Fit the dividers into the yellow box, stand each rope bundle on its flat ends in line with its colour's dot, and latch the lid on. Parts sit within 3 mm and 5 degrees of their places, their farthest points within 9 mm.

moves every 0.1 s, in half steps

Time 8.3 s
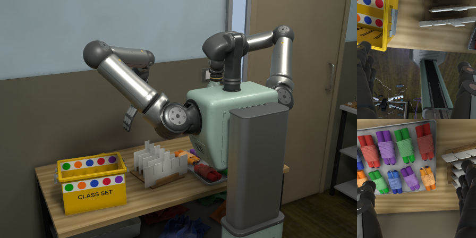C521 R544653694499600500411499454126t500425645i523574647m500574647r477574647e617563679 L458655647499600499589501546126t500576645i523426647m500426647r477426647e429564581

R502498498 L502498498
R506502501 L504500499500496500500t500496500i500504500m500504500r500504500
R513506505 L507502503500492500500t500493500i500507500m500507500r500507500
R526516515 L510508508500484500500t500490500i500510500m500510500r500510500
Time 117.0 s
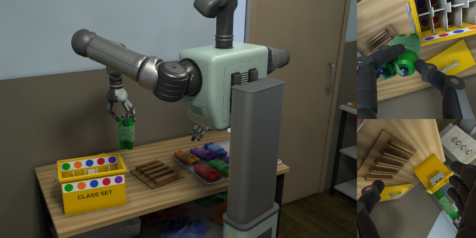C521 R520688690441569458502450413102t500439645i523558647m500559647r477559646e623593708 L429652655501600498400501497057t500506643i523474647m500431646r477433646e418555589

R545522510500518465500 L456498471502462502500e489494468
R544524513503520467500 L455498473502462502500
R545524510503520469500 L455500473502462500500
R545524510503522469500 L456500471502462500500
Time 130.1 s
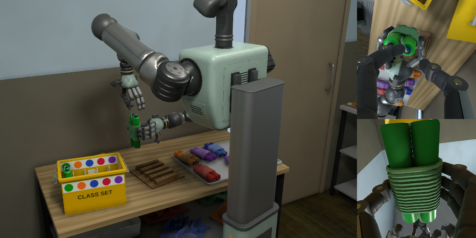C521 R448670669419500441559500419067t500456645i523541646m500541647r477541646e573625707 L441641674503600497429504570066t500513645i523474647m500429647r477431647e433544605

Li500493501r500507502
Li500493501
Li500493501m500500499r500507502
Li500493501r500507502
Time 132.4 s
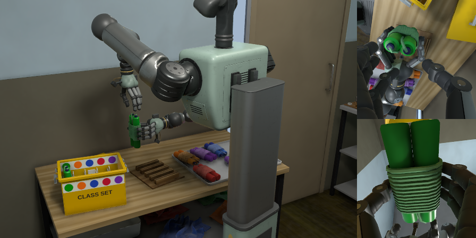C521 R448670669419500441559500419067t500456645i523541646m500541647r477541646e573625707 L441641674503600497429504570066t500518645i523436647m500434647r477466650e433544605

Lr500503499
Lr500501499
Lr500503499
hold
Lr500503499
Lr500503499
hold
Lr500502499
Lr500502499
Lr500502499
Lr500502499
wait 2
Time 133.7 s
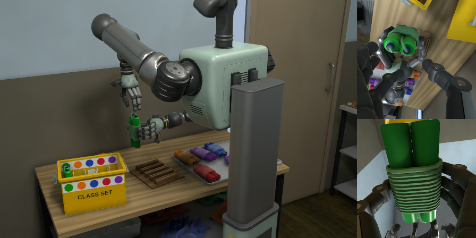C521 R448670669419500441559500419067t500456645i523541646m500541647r477541646e573625707 L441641674503600497429504570066t500518645i523436647m500434647r477473647e433544605

L503508493
L506520488498500500500
L506534488
L505544493
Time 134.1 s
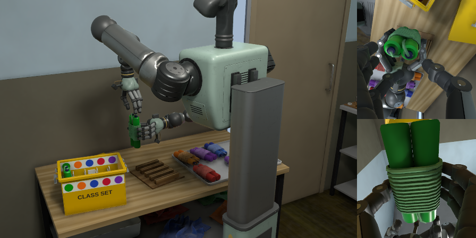C521 R448670669419500441559500419067t500456645i523541646m500541647r477541646e573625707 L442644673503600496429505570066t500518645i523436647m500434647r477473647e432546605

L501544496e499524515
L500536500
R502498498500500502500 L498522500
L496508501500498500500
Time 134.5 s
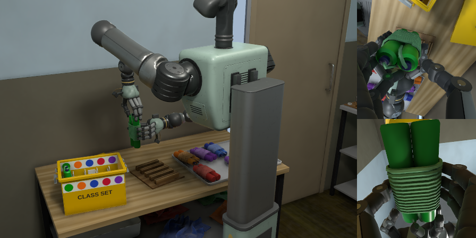C521 R448670669419500441559500419067t500456645i523541646m500541647r477541646e573625707 L442653673503600496429505570067t500518645i523436647m500433646r477473647e432550607

L498500500m500503501
Lm500506502
Li500502500m500507502
hold
Lt500493499i500499500m500504502
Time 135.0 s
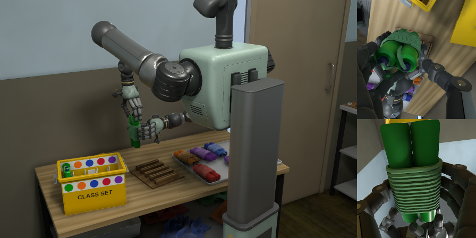C521 R448670669419500441559500419067t500456645i523541646m500541647r477541646e573625707 L442654674503600496428505569068t500518645i523436646m500432646r477473647e432550608

Lt500490497i500501500m500506501
hold
Lt500491497i500502501m500506502
Lt500492498i500502501m500507502
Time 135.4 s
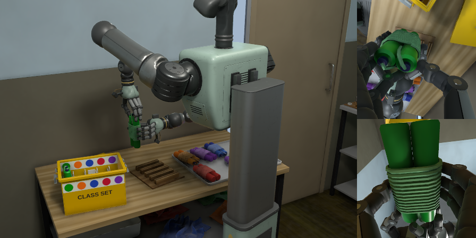C521 R448670669419500441559500419067t500456645i523541646m500541647r477541646e573625707 L442654674503600496428505569059t500508643i523435647m500432646r477473647e432550608

Lt500492498
Lt500493498i500503501m500507502
Lt500492497i500504501
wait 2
Rt500516498i500491499m500491499r500490499
Rt500499500i500499500m500499500r500499500
Ri500501500m500501500r500501500
hold
Rt500501500i500501500m500501500r500501500
Rt500500501i500501500m500501500r500501500
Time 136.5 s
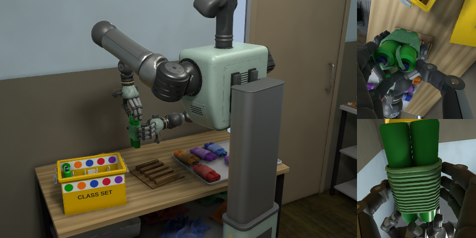C521 R448670669419500441559500419072t500453645i523543646m500543647r477543647e573625707 L442654674503600496428505569057t500506643i523435647m500431646r477473647e432550608

Rt500496500i500505500m500505500r500505500
Rt500492500i500510500m500509500r500510500
Rt500490500i500511500m500511500r500511500
Rt500489500i500512500m500512500r500511500
Rm500509500r500508500
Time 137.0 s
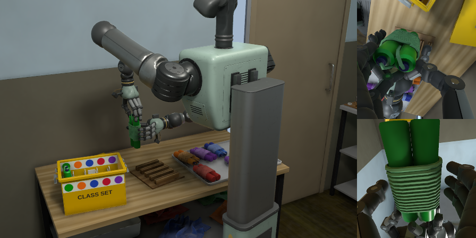C521 R448670669419500441559500419092t500444645i523554647m500554647r477554647e573625707 L442654674503600496428505569057t500506643i523435647m500431646r477473647e432550608

Ri500505500
hold
hold
hold
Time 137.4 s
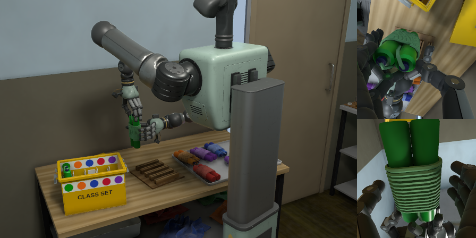C521 R448670669419500441559500419102t500439645i523559647m500559647r477558647e573625707 L442654674503600496428505569057t500506643i523435647m500431646r477473647e432550608

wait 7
R502498498
R504498499
R512498506 L499498496
R526498517 L497496495
R539500526504500499500 L489494486500502500500
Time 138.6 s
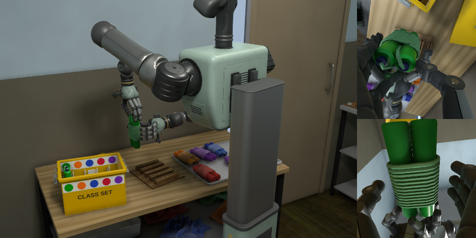C521 R450670671419500441559500419102t500439645i523559647m500559647r477558647e575625708 L441654673503600496428505569057t500506643i523435647m500431646r477473647e432550607

R546502533512500497500 L474490475500504500500
R547504536520498498500e525460521 L455490463500506500500
R540508534528498498500e517452523 L442490452500508500500
R536512533534496496500 L434492443500510500500e465506453
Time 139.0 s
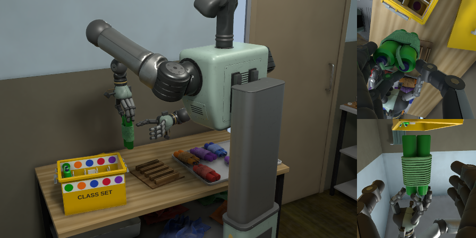C521 R459672678420507441559508420102t500439645i523559647m500559647r477558647e582616712 L434653668503600496431505572057t500506643i523435647m500431646r477473647e427548600

R534516533538494496500 L429494442500510500500
R532516534538494496500 L429498442500508500500e467514454
R534518533538492496500 L432498444500508500500e469516454
R534518533536490496500 L434498445500510500500e474514459
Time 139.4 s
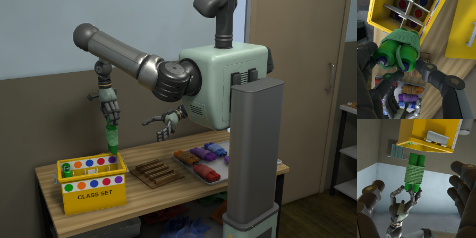C521 R467676686423528443563530429102t500439645i523559647m500559647r477559647e585606716 L417652655503600496436505577057t500506643i523435647m500431646r477473647e419551588

R535518535536490494500 L434500445498510500500e481506461
R534518531536490494500 L434500445498508500500e486504466
R532520534536488494500 L432500444500508500500e483512463
R532520534536486494500 L432500444500508502500e481518463
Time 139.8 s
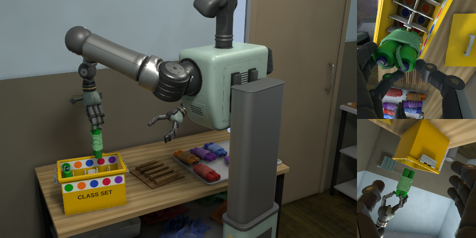C521 R475682695429546447570545444102t500439645i523559647m500559647r477559647e586596718 L402652643503600495442505581057t500506643i523435647m500431646r477473647e415552578

R532520532535484492500e497478503 L434504445498510502500
R532520532533484492500e500488502 L434506445498510500500
R534522533533484492500e497488503 L434504445500508500500
R532522534533482492500e490480502 L435506447500508502500
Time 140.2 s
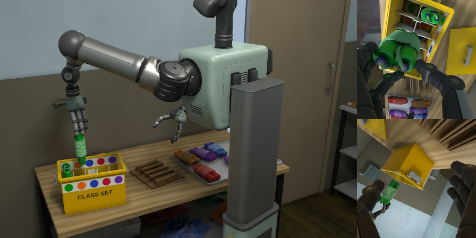C521 R481687702437563454578553466102t500439645i523559647m500559647r477559647e586592718 L387654631503600495448506585057t500506643i523435647m500431646r477473647e412554570

R532520532531480491500e486486501 L439510450500508502500e488528482
R530522532531480491500e484488502 L451512458498506500500
R530522532530480489500e484494502 L466510469498504500500
R530522532530478489500e484494500 L481506482500504500500
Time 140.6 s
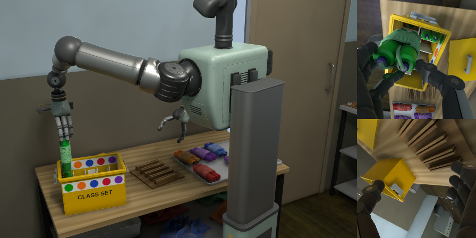C521 R488692710449577462585552491102t500439645i523559647m500559647r477559647e585589719 L376657623502600494452506588057t500506643i523435647m500431646r477473647e410558566

R532522532528476489500e478496501
R532524532526476488500e475500499
R532524532526476488500e473498500
R531526530526476488500e475502499
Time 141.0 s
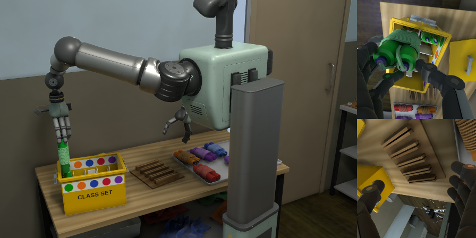C521 R495698717462587470588544516102t500439645i523559647m500559647r477559647e581588719 L375657622502600495453506588057t500506643i523435647m500431646r477473647e410559565

R528526533526476486500e467504499
R527526531523474485500e466504495
R529528528523474485500e463510498
R529530528521474485500e468514495
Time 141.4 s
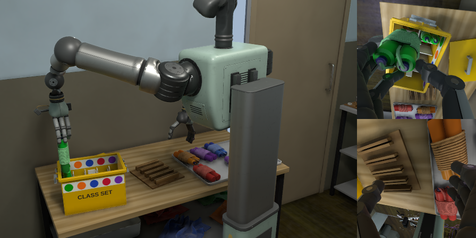C521 R501705725476595481587529541102t500439645i523559647m500559647r477559647e576589718 L375657622502600495453506588057t500506643i523435647m500431646r477473647e410558565

R527530529521474485500e464520496
R524532525519474483500
R523534519519474483500
R518528516515478486500
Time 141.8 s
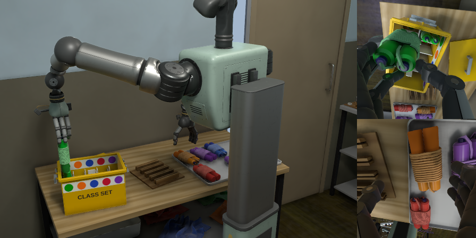C521 R506712731491599492579512560102t500439645i523559647m500559647r477559647e568592717 L375657622502600495453506588057t500506643i523435647m500431646r477473647e410558565

R511520512510486490500
R505510505505492495500e480516494
R504502499
hold
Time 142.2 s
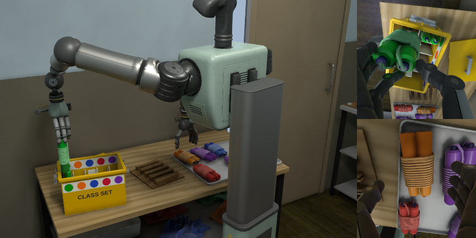C521 R508716733496600496575505566102t500439645i523559647m500559647r477559647e565594716 L375657622502600495453506588057t500506643i523435647m500431646r477473647e410558565

hold
hold
hold
R502504498t500503500i500499500m500499500r500499500 L503504497
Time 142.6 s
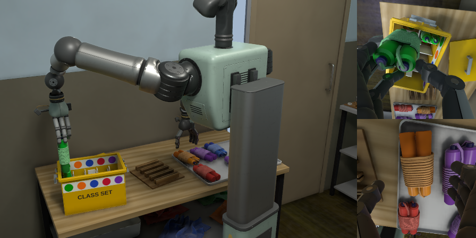C521 R508716733496600496575506566102t500439645i523559647m500559647r477559647e565594716 L375657622502600495453506588057t500506643i523435647m500431646r477473647e410558565

R503514493t500507500i500495500m500496500r500495500 L505514497498498500500
R506526490t500506500m500492500 L507534494
R506536490i500495500m500496500r500495500 L507552496498498498500e493542514
R504542491i500495500m500496500r500495500 L505564495e491552516
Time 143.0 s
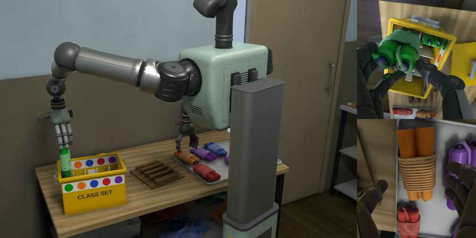C521 R509723731496600496575506566090t500445645i523553647m500553647r477553647e564597716 L376667621503600493452507587057t500506643i523435647m500431646r477473647e409563566

R502544491i500495500m500496500r500495500 L502572498498500500500e493558522
R501540496t500502500 L502572500498500500500e495558524
R503538497t500503500 L504572499498500498500
R504530499t500504500 L502568502498500498500
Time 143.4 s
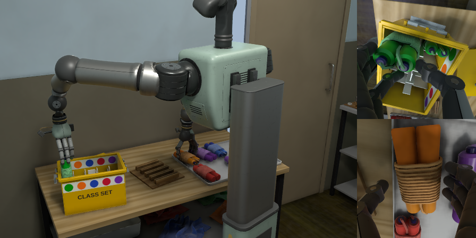C521 R508731730496600496575506566085t500447645i523550647m500550647r477550647e561604713 L376683621504600492452509587057t500506643i523435647m500431646r477473647e408575570

R504524499t500504500i500497500m500498500r500497500 L502568502496500501500e504554538
R502516500t500501500i500499500m500499500r500499500 L504560499e504554528
R503512497t500501500i500499500 L503550497
R502506498i500501500r500501500 L501538496
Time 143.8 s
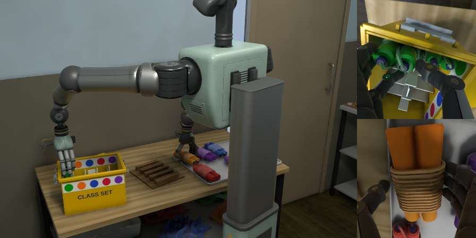C521 R508735730496600496575506566082t500448645i523548647m500549647r477548647e559607712 L376696621503599490452511587057t500506643i523435647m500431646r477473647e408585574

L503530495
L503518497
Rt500501500 L504508499502500500500
hold
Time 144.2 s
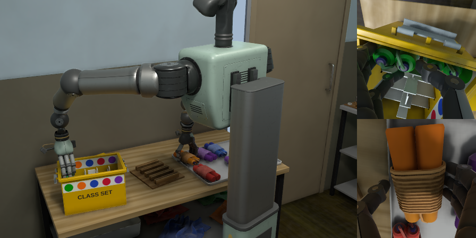C521 R508735730496600496575506566082t500449645i523549647m500549647r477549647e559607712 L376700621504599490452510587057t500506643i523435647m500431646r477473647e409588575

L503498497
hold
hold
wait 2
L504494499
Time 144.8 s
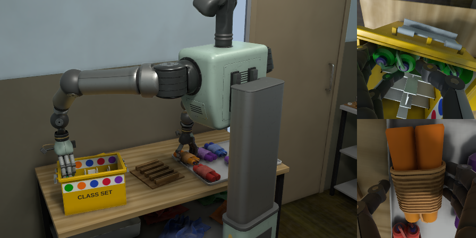C521 R508735730496600496575506566082t500449645i523549647m500549647r477549647e559607712 L376700621504600491452510587057t500506643i523435647m500431646r477473647e409588575

hold
hold
L504496499
hold
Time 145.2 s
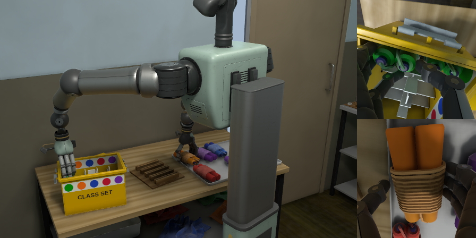C521 R508735730496600496575506566082t500449645i523549647m500549647r477549647e559607712 L376700621504600491452510587057t500506643i523435647m500431646r477473647e409588575

Rt500501500
Rt500504500i500497500m500497500r500497500 L503498497500498502500
Rt500505500i500495500m500495500r500495500 L502502498502496502500
Rt500501500 L501504496502494502500
Rt500499500i500495500m500495500r500495500 L501504496502496502500
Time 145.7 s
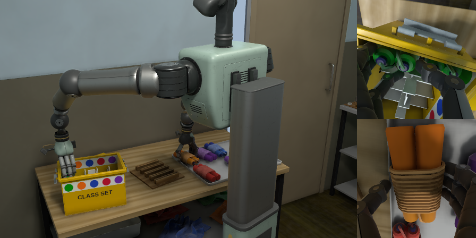C521 R508735730496600496575506566078t500451645i523546647m500546647r477546647e559607712 L376700621503600492450508586057t500506643i523435647m500431646r477473647e408588574

Rt500499500i500501500m500495500r500495500 L502502498502498502500
Ri500501500m500495500r500495500
Rm500495500r500495500 Li500502500m500504501
Rm500500499r500495500
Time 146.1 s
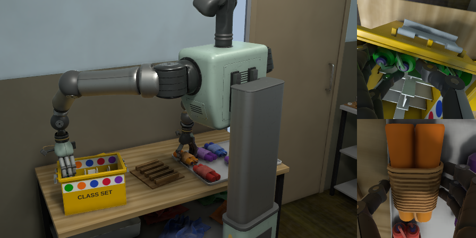C521 R508735730496600496575506566074t500449645i523546647m500541647r477540647e559607712 L376701621502600493449507586057t500506643i523435647m500431646r477473647e408589573

Rm500501500r500495500 Li500501500m500505501
Rr500495500 Lt500508502i500501500m500502501
Rt500507500i500497500m500497500r500498500 L503498497i500500501
Rt500520499i500491500m500490499r500492499 Lt500509503
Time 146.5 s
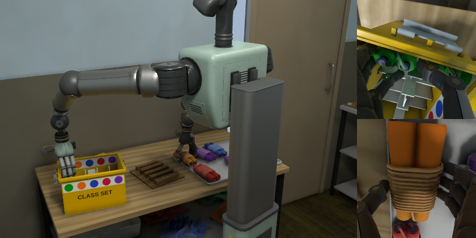C521 R508735730496600496575506566075t500449645i523546647m500542647r477537647e559607712 L376701621502600493449507586060t500508644i523435646m500431646r477473647e408589573

Rt500531496i500485499m500484498r500486498 Lt500506502m500500501
Rt500534494i500484499m500483498r500483497 Lt500502501i500498500m500498500
Rt500534493i500483498m500482497r500481496 Lt500499500i500497499
Rm500481497 Lt500496499i500497498m500498499
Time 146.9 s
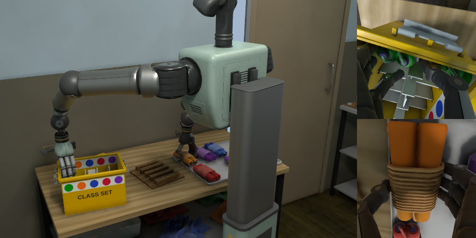C521 R508735730496600496575506566069t500453645i523543647m500540646r477537647e559607712 L376701621502600493449507586065t500513645i523435647m500431647r477473647e408589573

Lt500495498
Lt500497499
hold
Lt500501500i500497499
Lt500501500
Li500499500
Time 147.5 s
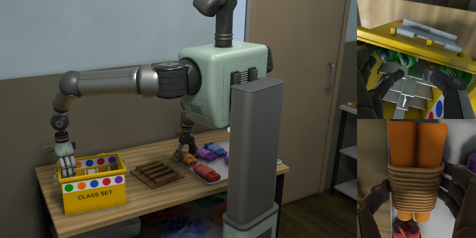C521 R508735730496600496575506566069t500453645i523543647m500540646r477537647e559607712 L376701621502600493449507586064t500510644i523434646m500429646r477473647e408589573

R504494499 Li500500501
R504486499 L503494497i500502502
R502472498 L503490497
R500450498498504500500 L503482497i500501500
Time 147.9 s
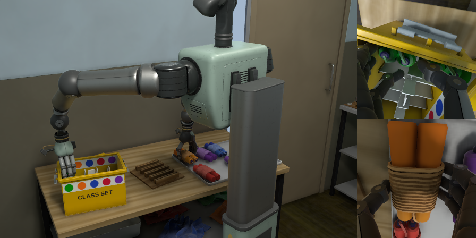C521 R508731730496600496575506566069t500453645i523543647m500540646r477537647e560605713 L376700621502600493449507586064t500511644i523435648m500429646r477473647e408588572

R498434492493508504500 L504474499
R495434487486516509500 L504464499t500501501i500499499
R491442479480522513500 L504452499500502500500m500500501
R488452474477524515500 L506438501500506500500
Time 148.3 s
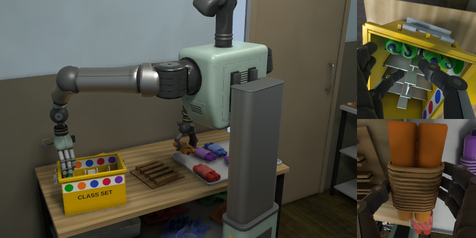C521 R507718727488598486582518554069t500453645i523543647m500540646r477537647e568598716 L376692621502600493450507586065t500512645i523434647m500429646r477473647e407584570

R485454471477524515500 L515428505500512500500
R482456467474526514500 L527422510502518500500
R482458465472526512500 L538424514502522498500
R483462463472524511500 L548428520502524498500
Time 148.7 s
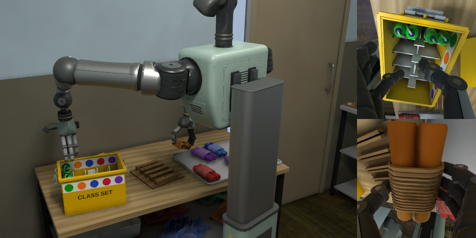C521 R502709719474592471588535532069t500453645i523543647m500540646r477537647e578597717 L382676624502600494463506593065t500512645i523434647m500429647r477473647e407575565

R481462463472524511500 L557434526502524500500e506460507
R481464463471524509500 L564442529502526500500
R481462463469524509500 L571446531502526498500
R479462462469522509500 L573450533502524498500
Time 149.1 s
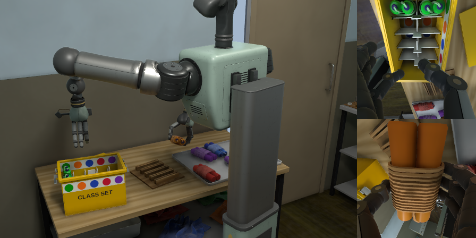C521 R497701711461582457589546507069t500453645i523543647m500540646r477537647e584599717 L396663631502600496481504598065t500512645i523434647m500429647r477473647e408567565

R479466462469520507500 L573454535502526500500e513458530
R479466460466520506500 L575458532502526500500e516454535
R479466460466520506500 L575460534500524498500
R479466460466518506500 L577464534502524498500
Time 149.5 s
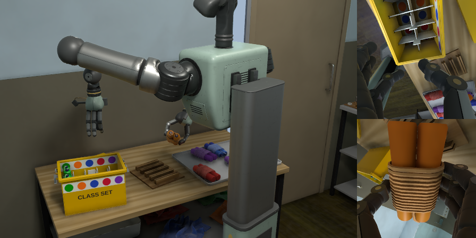C521 R492693703451568445586548483069t500453645i523543647m500540646r477537647e589603716 L412655638501600496500504600065t500512645i523434647m500429647r477473647e411559571

R479466460466516504500 L578468536502526500500e517474539
R476466458466516502500 L580468535502526500500e527458545
R476468458466516502500 L580470535502526500500e527462547
R478468458464514502500 L580470535502526500500e525474546
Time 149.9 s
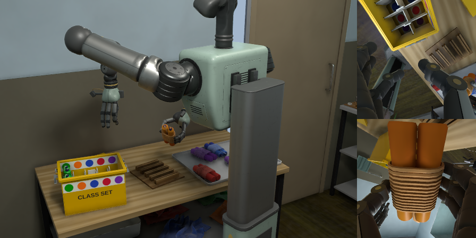C521 R487686694443551436582542460069t500453645i523543647m500540646r477537647e591608714 L429648647500600497520502598065t500512645i523434647m500429647r477473647e415551579

R478468458464512502500 L578474536502524498500e525482548
R476468458464512502500 L578476536502524498500
R474468457463512500500 L580476535502526500500
R476470456463510500500 L580478535502526500500
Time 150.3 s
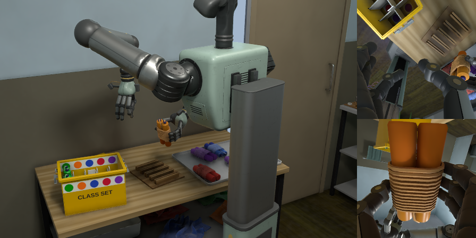C521 R481679685437532429577528443069t500453645i523543647m500540646r477537647e593615712 L446643655500600498538501593065t500512645i523434647m500429647r477473647e421547589

R476470456463508500500 L582480535502524500500
R476470456461506501500 L582482537502524500500
R473472455461504501500 L580486535502526500500
R474476457463504500500 L577492534502526500500
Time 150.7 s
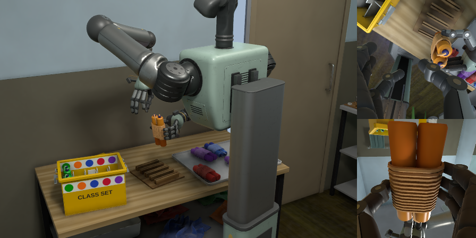C521 R475673676434511426575510435069t500453645i523543647m500540646r477537647e592624708 L463640664500600499555501584065t500512645i523434647m500429647r477473647e429544600

R477480462469502499500 L568498530502520500500
R483486471477502499500 L550502520502514500500
R488490482487502499500 L527502510502508500500
L511500502502504500500
